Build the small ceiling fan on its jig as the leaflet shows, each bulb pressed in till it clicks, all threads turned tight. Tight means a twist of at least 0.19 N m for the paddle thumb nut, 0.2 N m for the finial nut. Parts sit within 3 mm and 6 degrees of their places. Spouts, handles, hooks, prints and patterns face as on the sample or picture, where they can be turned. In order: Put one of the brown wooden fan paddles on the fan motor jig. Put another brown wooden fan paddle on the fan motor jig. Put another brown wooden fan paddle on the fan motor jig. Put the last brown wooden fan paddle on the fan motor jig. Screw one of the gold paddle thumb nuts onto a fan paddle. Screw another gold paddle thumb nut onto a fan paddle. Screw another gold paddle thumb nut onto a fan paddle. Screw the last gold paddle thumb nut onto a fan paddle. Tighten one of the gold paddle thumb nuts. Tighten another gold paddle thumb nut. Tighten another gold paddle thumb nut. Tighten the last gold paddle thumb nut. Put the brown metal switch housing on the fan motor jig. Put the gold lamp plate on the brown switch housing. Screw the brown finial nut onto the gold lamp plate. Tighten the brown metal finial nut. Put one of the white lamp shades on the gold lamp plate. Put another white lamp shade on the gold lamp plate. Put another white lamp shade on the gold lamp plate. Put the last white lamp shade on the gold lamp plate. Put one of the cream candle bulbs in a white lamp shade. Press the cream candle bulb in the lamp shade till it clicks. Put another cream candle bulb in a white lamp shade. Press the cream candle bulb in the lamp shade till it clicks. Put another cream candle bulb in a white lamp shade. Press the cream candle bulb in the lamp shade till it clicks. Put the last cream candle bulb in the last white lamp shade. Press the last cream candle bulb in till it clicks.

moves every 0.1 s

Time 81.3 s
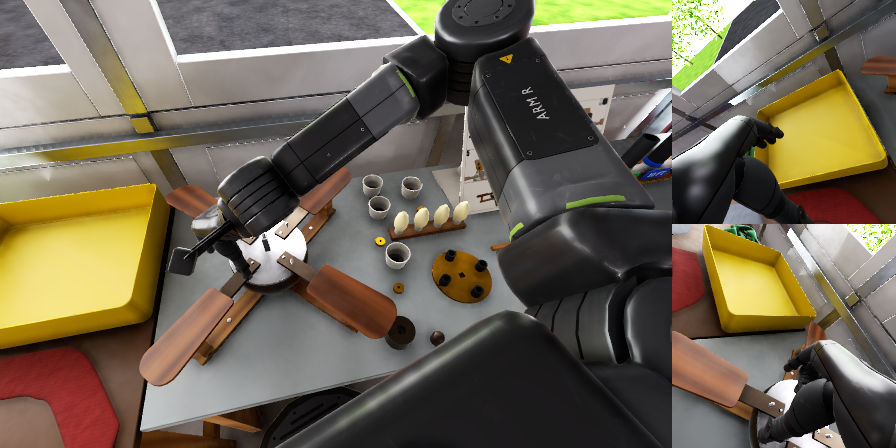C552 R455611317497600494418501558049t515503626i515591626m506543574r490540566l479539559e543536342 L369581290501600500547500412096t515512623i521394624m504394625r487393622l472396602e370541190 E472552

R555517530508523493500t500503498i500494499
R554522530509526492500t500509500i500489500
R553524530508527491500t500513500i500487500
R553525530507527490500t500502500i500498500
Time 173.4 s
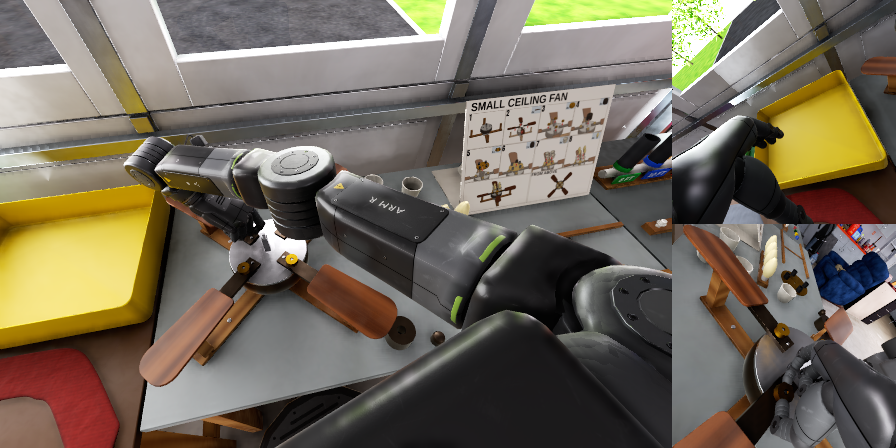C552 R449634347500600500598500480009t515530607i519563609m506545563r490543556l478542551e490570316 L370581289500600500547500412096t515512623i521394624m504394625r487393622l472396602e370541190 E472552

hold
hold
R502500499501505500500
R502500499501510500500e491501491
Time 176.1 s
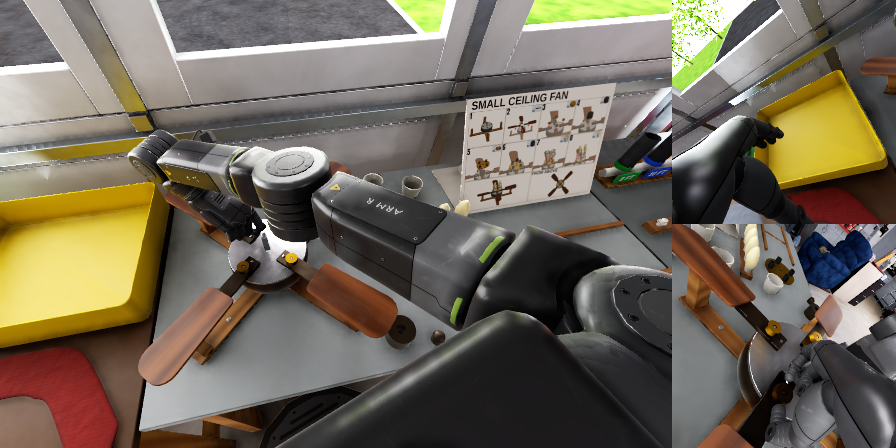C552 R449634346500600501595500469021t517521607i517570608m506544566r490542558l478541553e489569316 L370580290500600500547500412096t515512623i521394624m504394625r487393622l472396602e370540190 E472552

R502498500500469500500t500501499m500500506
R501498500500456500500t500503499m500499505r500500504l500500503
R502499500500446500500r500500502l500500502
R502500500500442500500m500500502r500500502l500500502
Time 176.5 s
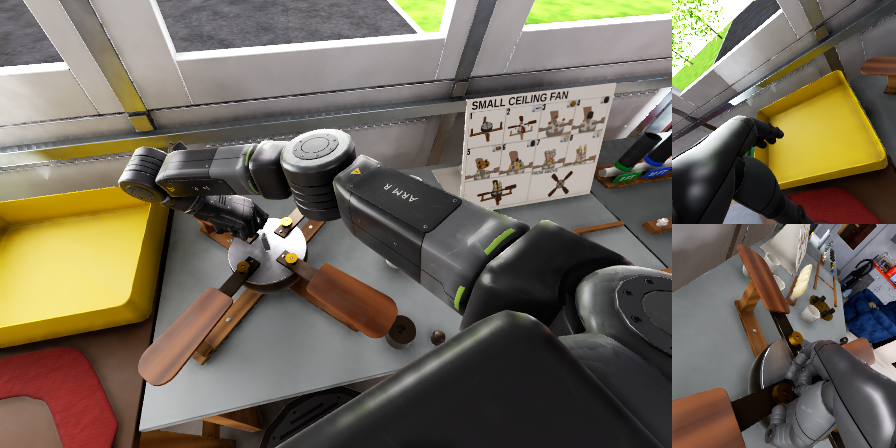C552 R449634347500600501598500522021t517522607i517572608m506543573r490541564l478540557e498568324 L370580289500600500547500412096t515512623i521394624m504394625r487393622l472396602e370541190 E472552

R502499500500440500500m500500501
R502499500500440500500r500500502
R501498499500440500500m500500501r500499501l500499501
R501499499500440500500
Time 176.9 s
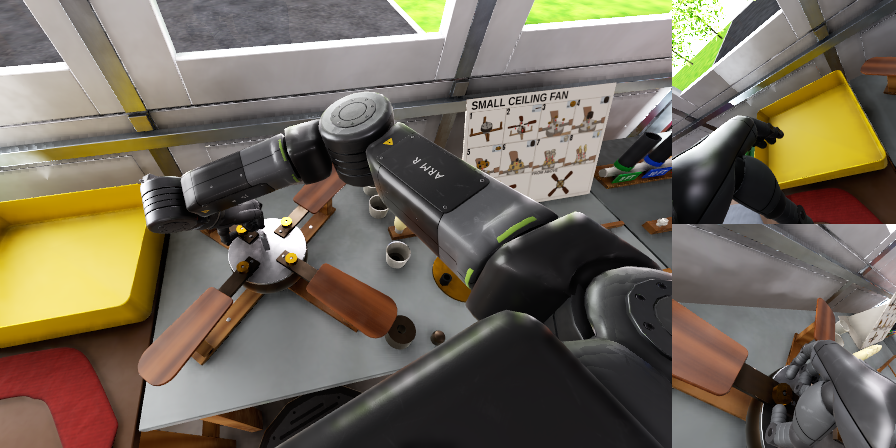C552 R449634347500600501551500586020t517522607i517572608m506543574r490541566l478539559e511561334 L370580289500600500547500412096t515512623i521394624m504394625r487393622l472396602e370541190 E472552

R500499499500441500500
R501499500500440499500
R501498500500440499500
R501499499499440500500
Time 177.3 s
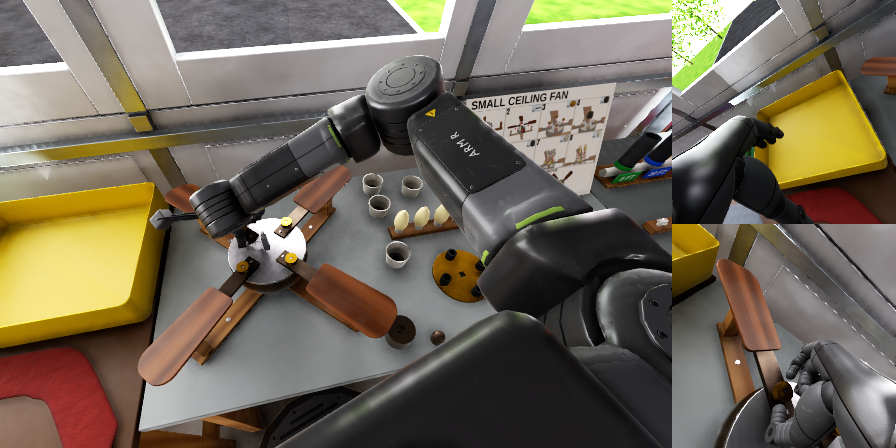C552 R449634347501600501472499596021t517522607i517572608m506543574r490540566l478539560e527553340 L369580289500600500547500412096t515512623i521394624m504394625r487393622l472396602e370541190 E472552

R500499499499441500500
R500499500499444501500
R500499500499447501500e515477502
R500498500500457501500
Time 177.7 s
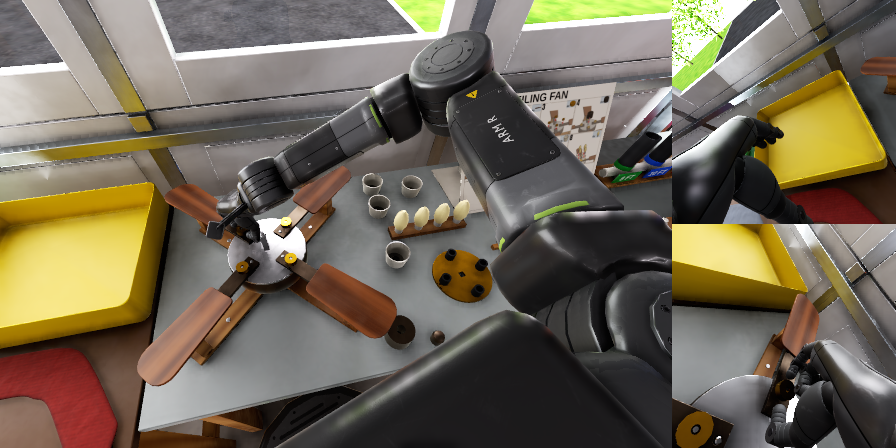C552 R449634346501600500413501549021t517522607i517572608m506543574r490540566l478539560e538547342 L369580289500600500547500412096t515512623i521394624m504394625r487393622l472396602e369541190 E472552

R499497501500470501500
R500498500500479500500
R500498501500482500500e491488497
R501498501500485501500
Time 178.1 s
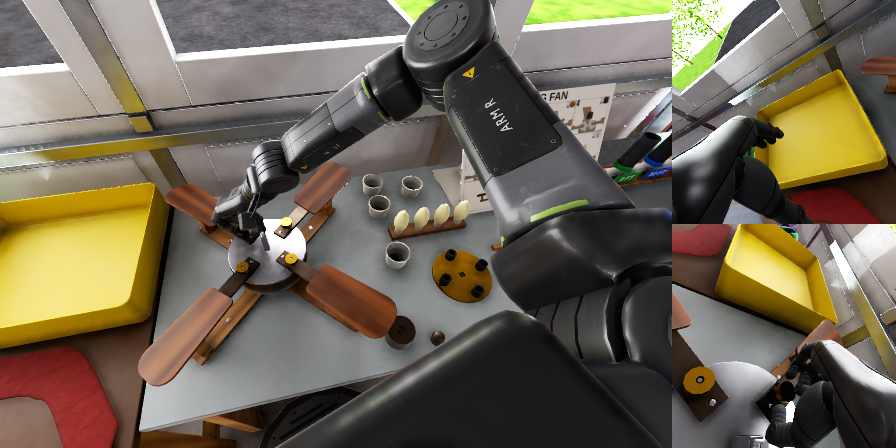C552 R448634347501600501401501517021t517522607i517572608m506543574r490540566l478539560e535538341 L369581289500600500547500412096t515512623i521394624m504394625r487393622l472396602e370541190 E472552

R501499501500491501500
hold
hold
hold
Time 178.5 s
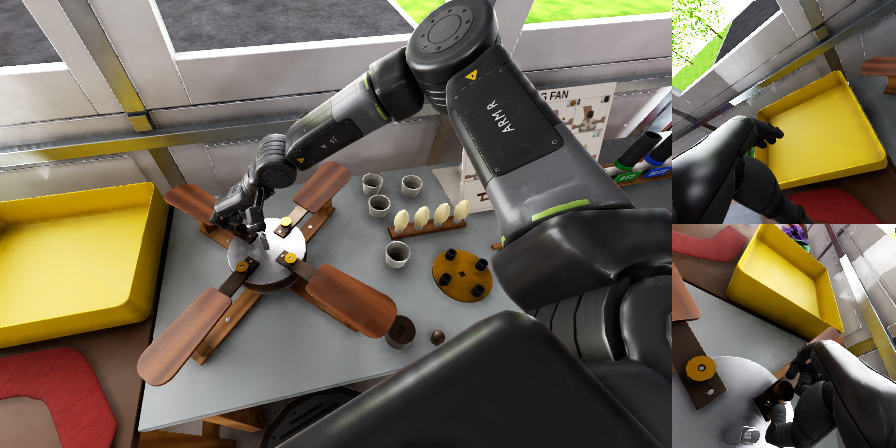C552 R448633347500600501400500509021t517522607i517572608m506543574r490540566l478539560e536540341 L369580289500600500547500412096t515512623i521394624m504394625r487393622l472396602e369541190 E472552

hold
hold
R501500499500502500500t500504500i500495500
R501500500499505500500t500505500
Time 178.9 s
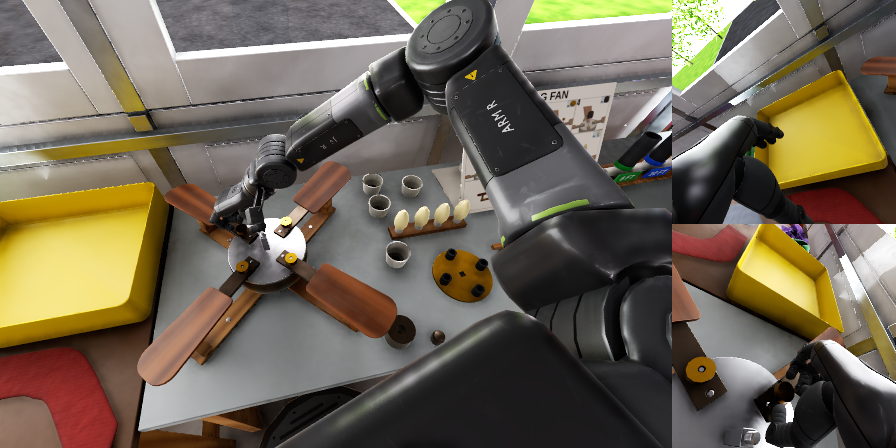C552 R448634347500600500400500510020t517523607i517571608m506543574r490540566l478539560e536540341 L369580289500600500547500412096t515512623i521394624m504394625r487393622l472396602e370541190 E472552

R500500500499507500500i501495500e496497499
R500499500500508500500i501495500
R501499499500508500500i501495500e503504501
R501499500500507500500t500502500i500495500
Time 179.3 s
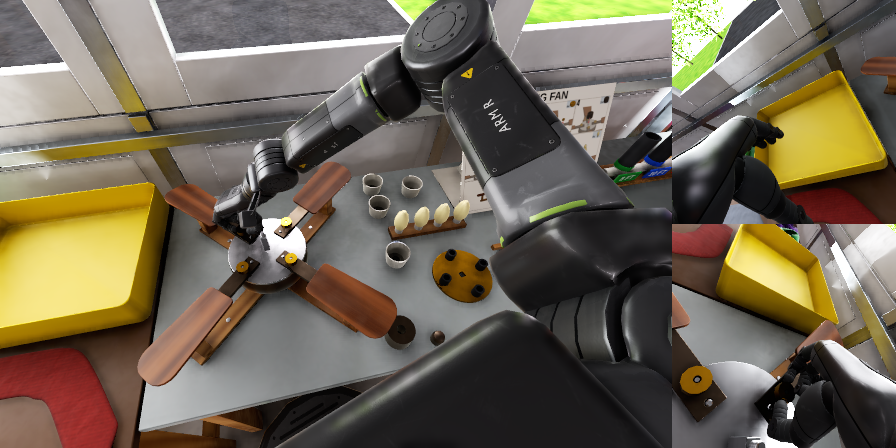C552 R448634347500600500402500519012t517527607i518565608m506543574r490540566l478539560e535539341 L369580289500600500547500412096t515512623i521394624m504394625r487393622l472396602e370541190 E472552

R501499500500505500500t500502499i500496498e507510502
R502499500500503500500t501509496i502490494m500500497r500501498l501501498e507510502 Le500499500
R502499500500505500500t502516492i503484490r500500497
R502498500500510500500t503519491i504482489m500500497l501501497
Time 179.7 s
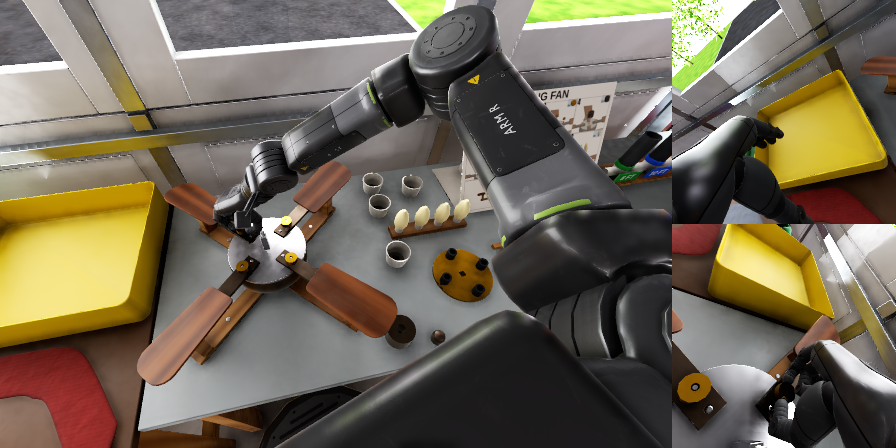C552 R448634347501600499403501526010t517528606i518563608m506543572r490541564l479539558e538543342 L369580289500600500547500412096t515512623i521394624m504394625r487393622l472396602e370540190 E472552

R502499500500519501500t503521489i505480487m500500497r500500497
R502499500500526500500m500500497r500500497l500500498
R502498500501530501500t503516492i504483490m500500497r500500497l500500498
R502498500501531501500t503511494i503487493m500500497r500500497l500500498
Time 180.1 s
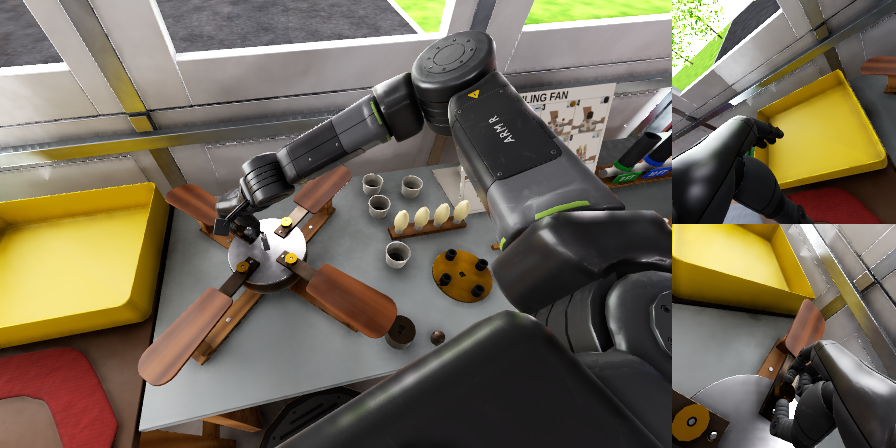C552 R448634347501600500416501554009t515529607i518563608m506543569r490540561l479540555e539549343 L369580289500600500547500412096t515512623i521394624m504394625r487393622l472396602e370541190 E472552

R502498500500531501500t503509495i502489494m500500497l500501498
R501498500500531500500m500500497r500501497l500501498
R501498500500531500500m500500497l500501498
R501498499500531500500
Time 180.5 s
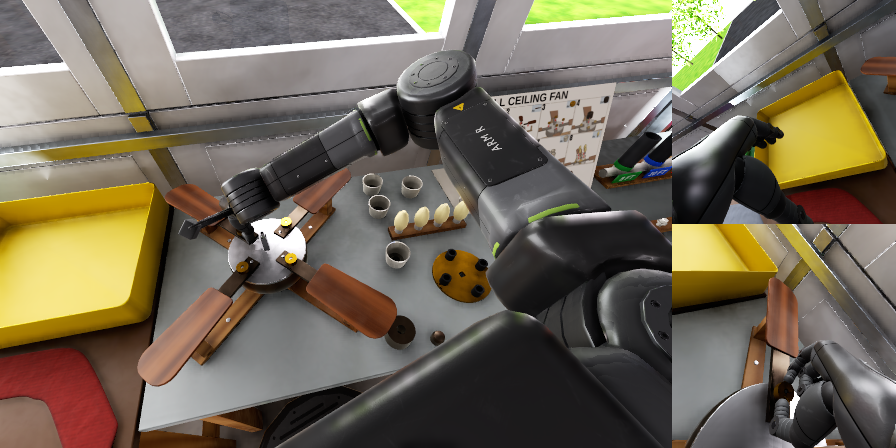C552 R448634347500600500445500583009t516529607i518563607m506543565r490541558l478541553e534554342 L369580289500600500547500412096t515512623i521394624m504394625r487393622l472396602e370541190 E472552

R501498499500532500500t503512494i503487493m500501498r499501499l500501498
R501498499500531500500t504514492i503485491r499501499
R501498499500531500500t504517491i503483490m500501499
R502498499500531500500t505519489i503480488r500501499
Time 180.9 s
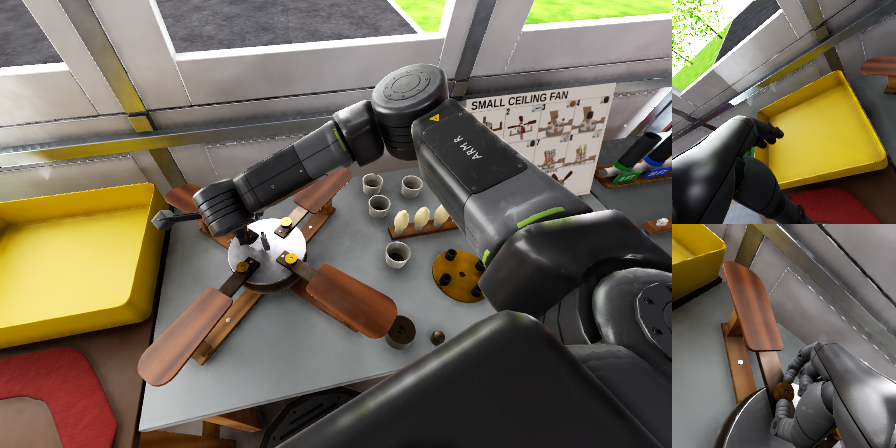C552 R448634347500600500484500599009t514530607i519563608m506545563r490542556l478542551e525557340 L369580289500600500547500412096t515512623i521394624m504394625r487393622l472396602e370541190 E472552

R502498499500531500500t506522487i504478486
R501499499500531500500t507523486i503478485
R501499499500531500500r500501500
R502499499500532499500e473503488
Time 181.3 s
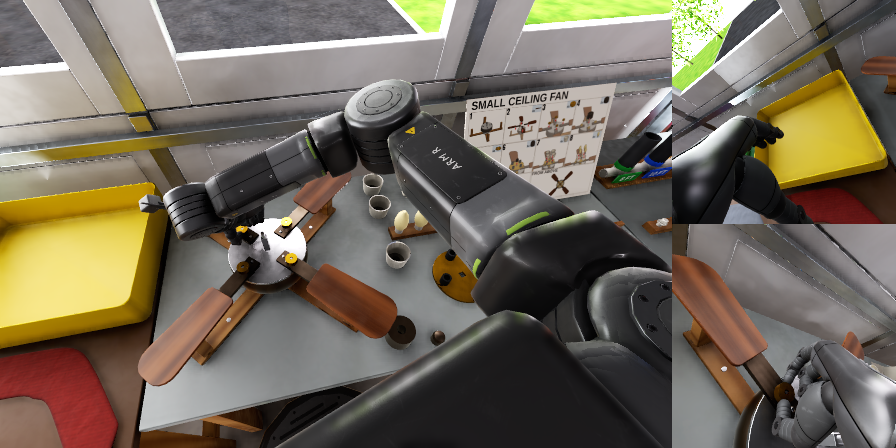C552 R448634347499600500525500597009t513530607i518563608m506545563r490543556l478542551e516560336 L369580289500600500547500412096t515512623i521394624m504394625r487393622l472396602e370541190 E472552

R502499499499532499500
R502499500500495500500e502502501
R502499499e513502506
Re511499505
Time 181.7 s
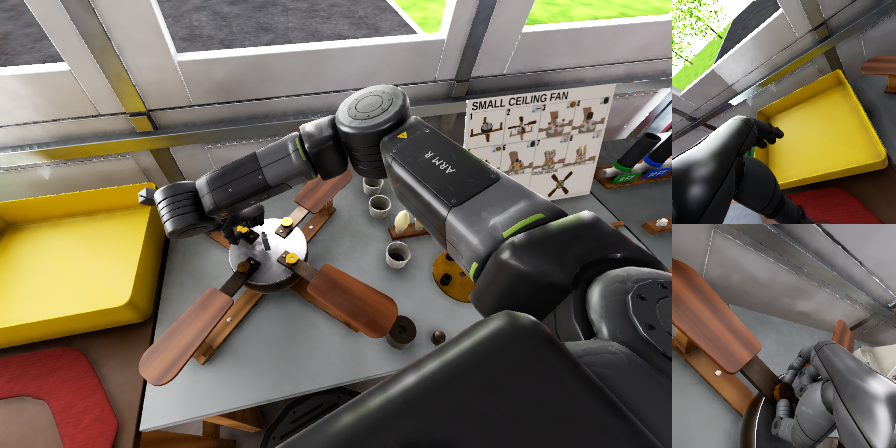C552 R449634347500600500531500595009t515530607i518563608m506545563r490543556l478542551e516561336 L370580289500600500547500412096t515512623i521394624m504394625r487393622l472396602e370541190 E472552

hold
hold
R501499500500505500500
R501499500500509500500
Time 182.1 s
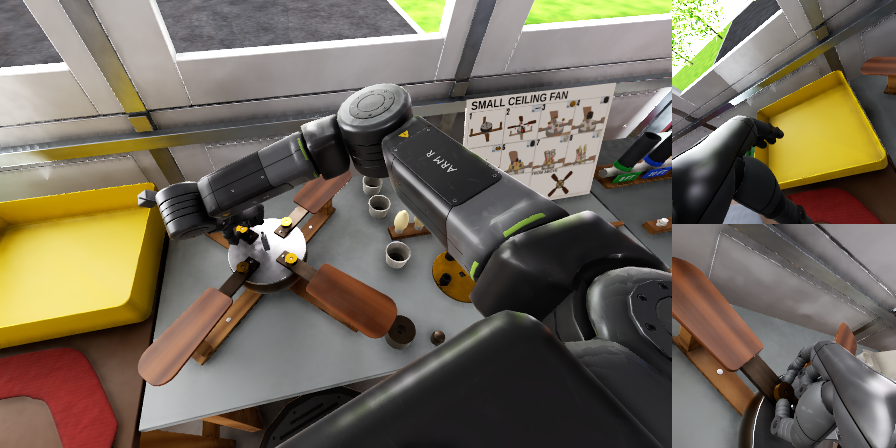C552 R448634347500600500532500595009t515530607i518563608m506545563r490543556l478542551e515561336 L369580289500600500547500412096t515512623i521394624m504394625r487393622l472396602e370541190 E472552

R501499500500511500500
R501499499500510500500
R502499499500507501500
Rt510523485
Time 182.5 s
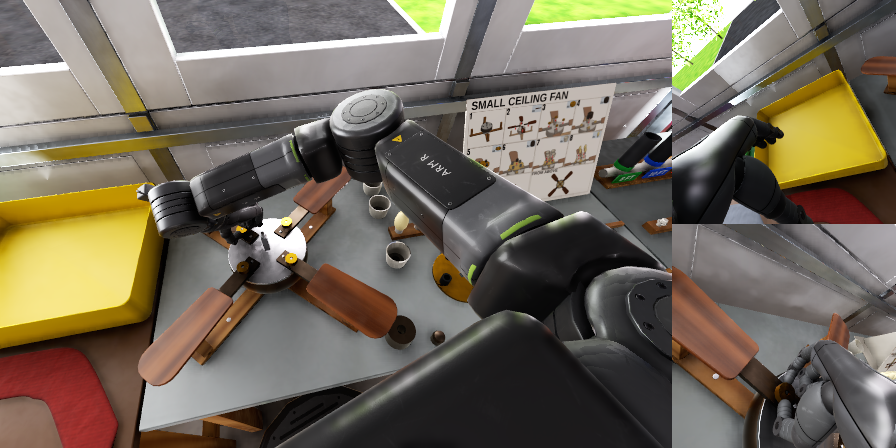C552 R448634347499600500542500591009t512530607i518564608m506545563r490543556l478542551e513562334 L369580289500600500547500412096t515512623i521394624m504394625r487393622l472396602e370541190 E472552

R502499499500502500500
hold
hold
Rt506513494i502487493
